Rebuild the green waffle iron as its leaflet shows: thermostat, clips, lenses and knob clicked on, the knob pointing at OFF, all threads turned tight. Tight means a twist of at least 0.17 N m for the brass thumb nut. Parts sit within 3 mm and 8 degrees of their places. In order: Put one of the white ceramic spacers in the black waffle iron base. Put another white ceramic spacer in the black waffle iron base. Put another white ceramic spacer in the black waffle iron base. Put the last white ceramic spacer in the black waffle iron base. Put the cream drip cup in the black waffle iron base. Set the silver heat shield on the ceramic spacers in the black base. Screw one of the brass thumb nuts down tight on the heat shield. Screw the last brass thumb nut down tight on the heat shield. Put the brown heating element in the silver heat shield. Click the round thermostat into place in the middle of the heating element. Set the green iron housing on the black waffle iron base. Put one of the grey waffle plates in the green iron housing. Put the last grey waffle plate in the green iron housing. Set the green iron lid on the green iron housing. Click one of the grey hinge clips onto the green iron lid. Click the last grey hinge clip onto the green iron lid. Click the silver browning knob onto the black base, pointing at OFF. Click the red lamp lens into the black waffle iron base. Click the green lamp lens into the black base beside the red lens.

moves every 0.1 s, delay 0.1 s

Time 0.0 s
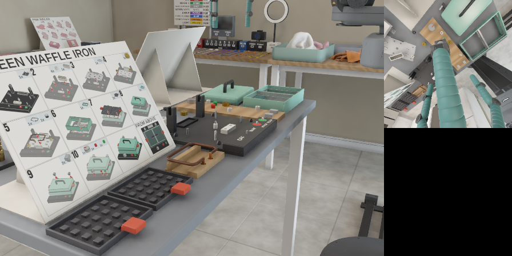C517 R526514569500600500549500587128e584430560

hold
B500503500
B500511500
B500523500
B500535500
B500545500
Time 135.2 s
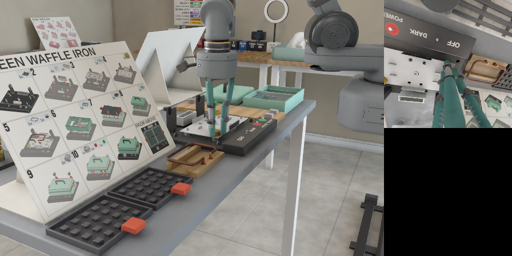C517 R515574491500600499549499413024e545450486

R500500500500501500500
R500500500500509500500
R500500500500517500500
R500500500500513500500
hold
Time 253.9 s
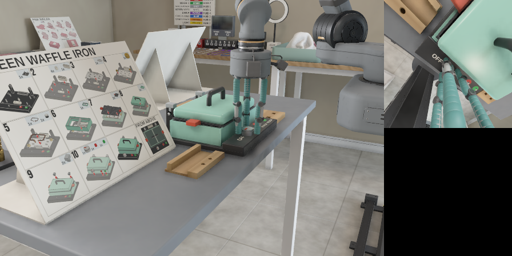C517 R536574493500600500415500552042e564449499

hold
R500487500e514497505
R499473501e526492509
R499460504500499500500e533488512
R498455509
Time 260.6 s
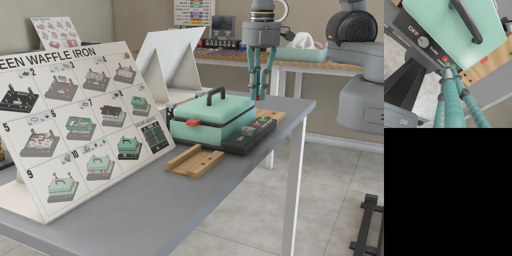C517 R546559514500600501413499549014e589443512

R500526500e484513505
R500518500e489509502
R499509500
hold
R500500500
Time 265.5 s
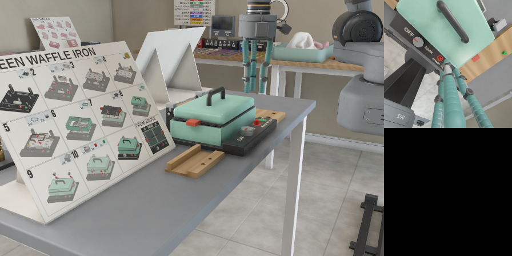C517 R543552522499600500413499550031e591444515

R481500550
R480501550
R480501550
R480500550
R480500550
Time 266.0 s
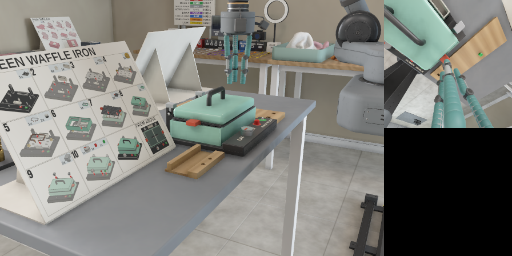C517 R534552546500600499413501549031e581449526

R480500550501499500500
R480501550
R481502549
R483509542
R487519533
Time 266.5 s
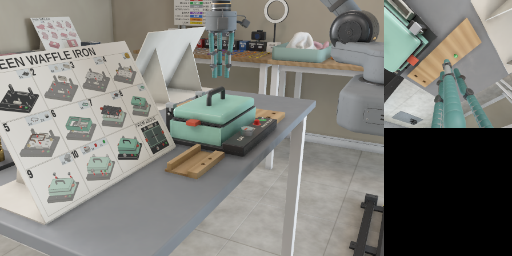C517 R523552575501600499413501549031e569459540

R492528518
R497532507
R499528501
R500520500
R500510500
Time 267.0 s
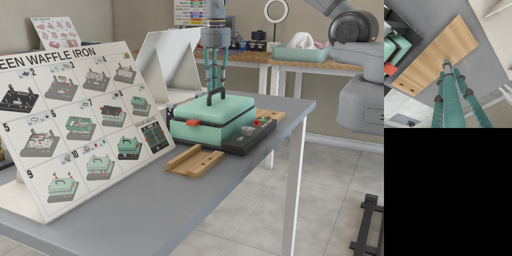C517 R521566582501600500413501549031e562469548

hold
R500500499
hold
hold
hold
R500511500
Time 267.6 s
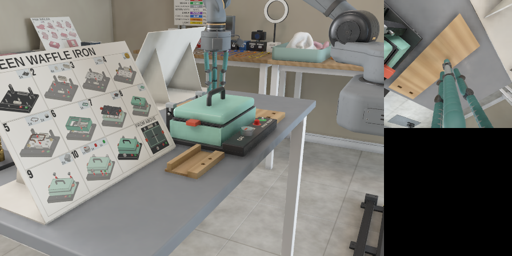C517 R521568582500600500413500549031e562469548

R500521500
R500525500e498514506
R500521500
R501513500500500501500
hold
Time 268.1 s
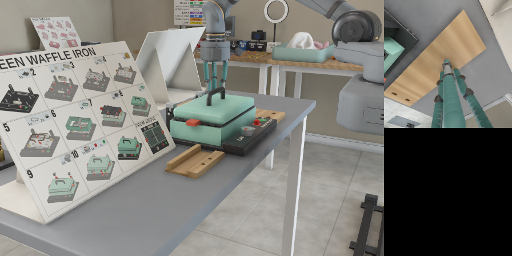C517 R521577582501600500413501549031e561474550

hold
R500499500500500500477
hold
hold
hold
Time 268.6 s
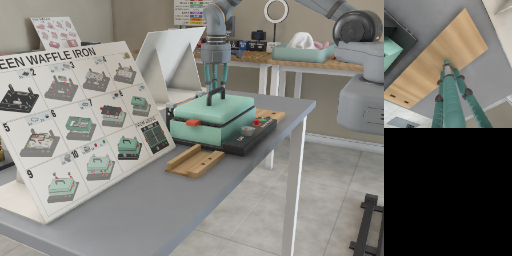C517 R521578582500600500413500549024e561475550

hold
hold
hold
hold
hold
hold
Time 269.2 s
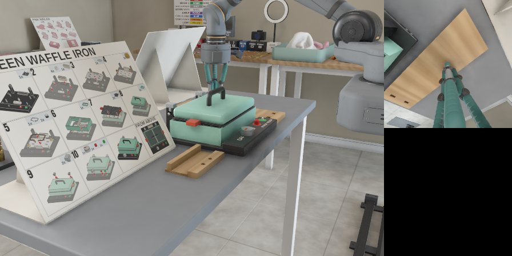C517 R521578582500600500413500549014e561475550

R500487500
R500472500
R501458499
R502452497
R509457485
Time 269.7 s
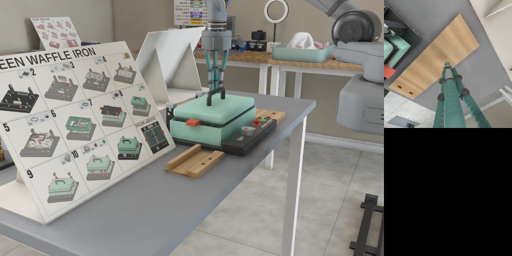C517 R521568582499600500413499549014e563469548

R517467471
R524482459
R527494453
R528501451
R528501452499501499500
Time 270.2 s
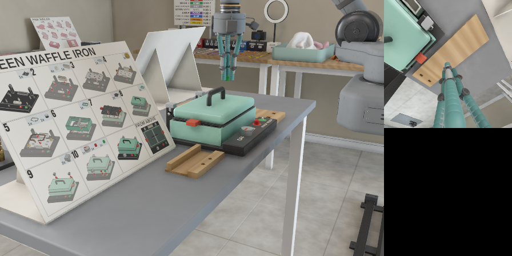C517 R531553563499600501413499549014e575455536

R529500452
R529500451
R528501451
R528502452
R525507457
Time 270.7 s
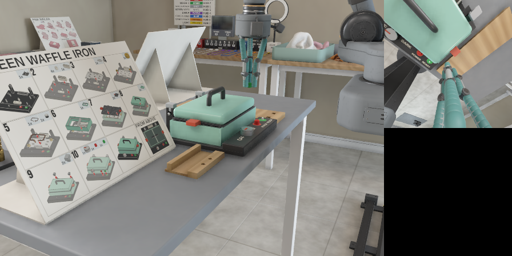C517 R545553537499600501413499549014e590445522

R521515464
R512526478
R504532492
R501530499e479509505
R501521500e487509504
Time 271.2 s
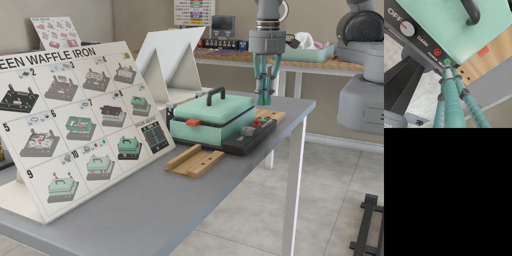C517 R552565524501600500413500550014e590445517

R501510500
R500503500
hold
hold
hold
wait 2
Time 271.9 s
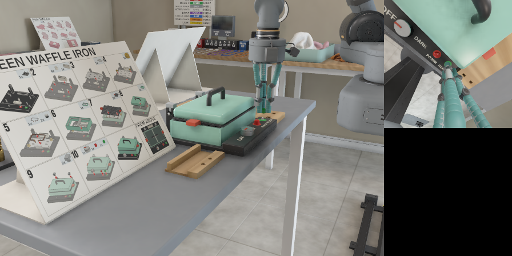C517 R552569524500600500413500550014e586447518

R500503500
R500507500
R500509500
R500509500e496506502
R500508500e497507502
R500507500
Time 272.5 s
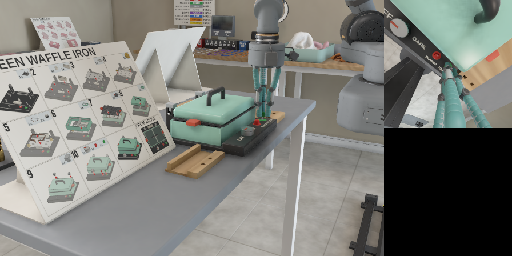C517 R552573524500600500413500549014e583449519

R500505500
hold
hold
R500503500
R500506500
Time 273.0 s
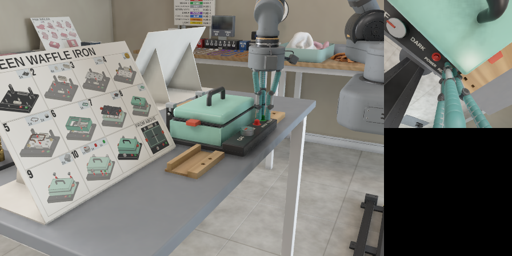C517 R552575524500600500413500549014e582450519

R500508500
R500508500
R500508500
hold
hold
R500504500
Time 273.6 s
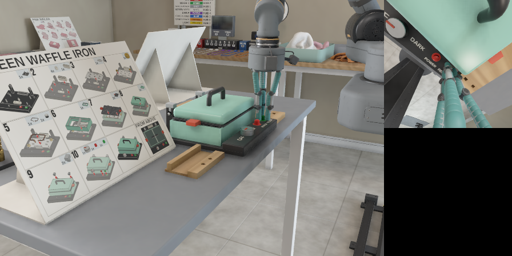C517 R552575524499600500413499550014e582450519

R500500500
R500498500
R500496500
hold
hold
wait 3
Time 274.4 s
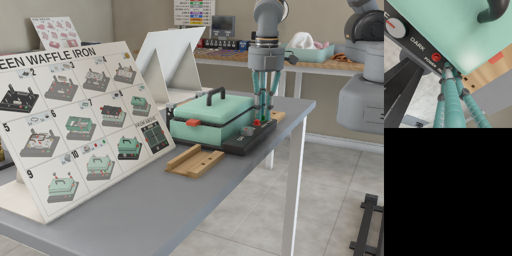C517 R552575524500600500413500549014e582450519

R500498500
R500499500500500500510
R500500500500500500509
hold
hold
hold
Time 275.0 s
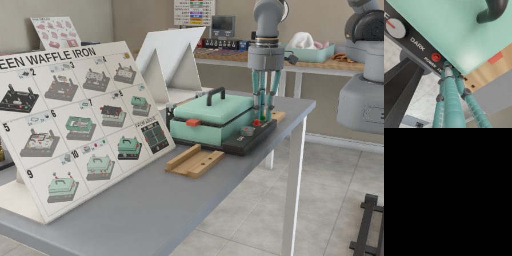C517 R552575524500600500413500550023e582450520

hold
R501487500
R500473499
R496461497
R491457494500500500540
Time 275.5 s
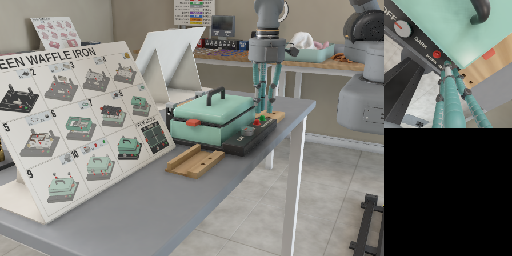C517 R552567524500600500413500550023e587448519

R483460489500500499540
R476466484500500499540
R471472481500500499540
R469474479500500500540
R469476479500500500540
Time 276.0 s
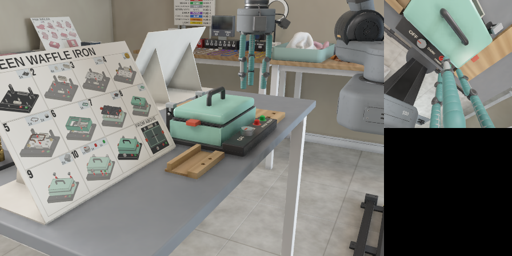C517 R541548517500600500413500550052e592444515

R470477480500500500540
R475481483500500500540
R481486488500500500540
R490493493500500500540
R497498498500500500536
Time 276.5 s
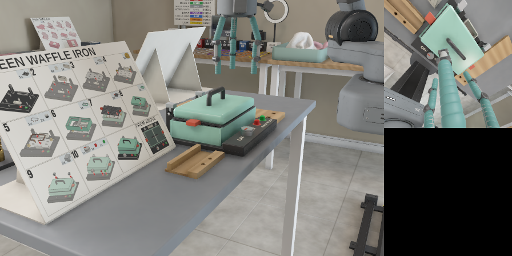C517 R528538509500600500413500550097e584444511

R500500500
hold
hold
hold
hold
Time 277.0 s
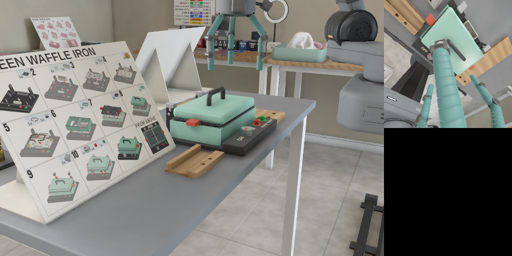C517 R527538509500600500413500550128e583444511

hold
hold
hold
hold
hold
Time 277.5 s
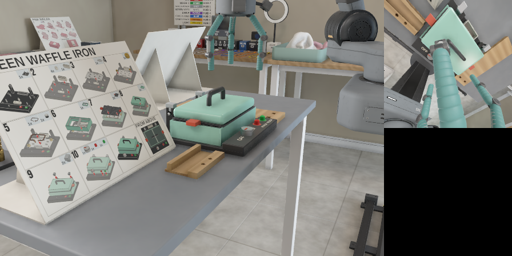C517 R527538509500600500413500550128e583444511

hold
hold
hold
hold
hold
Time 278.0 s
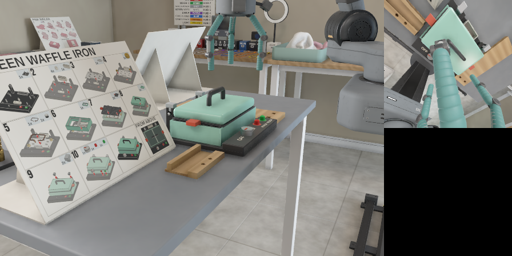C517 R527538509500600500413500550128e583444511

done
